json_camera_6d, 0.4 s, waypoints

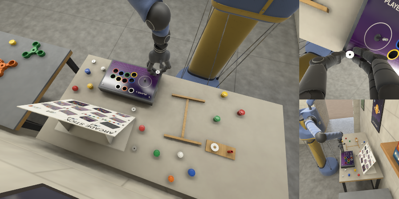R 52 -171 815, 1 39 92, -100 5 -1, 19, tips 0 -21 176, 15 20 178, -15 20 177. Base. Camera 765, -1 -40 -92
{"arm": {"position": [0.052, -0.171, 0.815], "rotation": [0.048, 0.919, -0.391, -0.999, 0.048, -0.009], "gripper": 0.019, "thumb": [0.000, -0.021, 0.176], "index": [0.015, 0.020, 0.178], "middle": [-0.015, 0.020, 0.177]}, "base": [0.000, 0.000, 0.000]}

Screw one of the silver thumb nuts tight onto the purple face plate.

{"arm": {"position": [0.052, -0.169, 0.814], "rotation": [-0.678, 0.680, -0.279, -0.735, -0.620, 0.274], "gripper": 0.000, "thumb": [0.000, -0.012, 0.173], "index": [0.015, 0.014, 0.176], "middle": [-0.015, 0.014, 0.175]}, "base": [0.000, 0.000, 0.000]}
